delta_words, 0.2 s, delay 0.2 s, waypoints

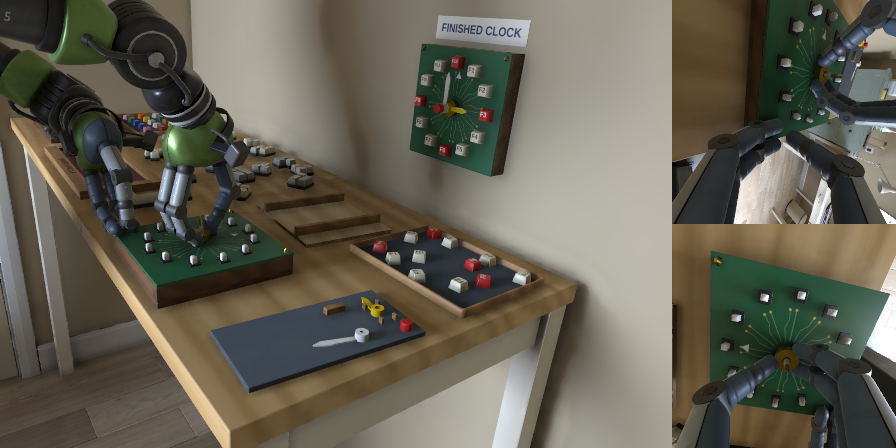R -154 263 620, 0 100 0, -60 -1 -80, 14, tips 0 -15 142, 12 17 146, -12 15 145. L -254 259 627, 45 72 -53, 47 -69 -55, 4, tips 0 11 145, 12 -10 146, -12 -10 147. Base. Camera 1129, 2 37 93, 100 -6 0

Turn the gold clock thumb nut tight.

R near 1 ccw 27 open 4t500498500i500501500m500503500 L left 1 down 5 near 1 tipaway 0 open 10t500500500i500491503m500490502 B500500500
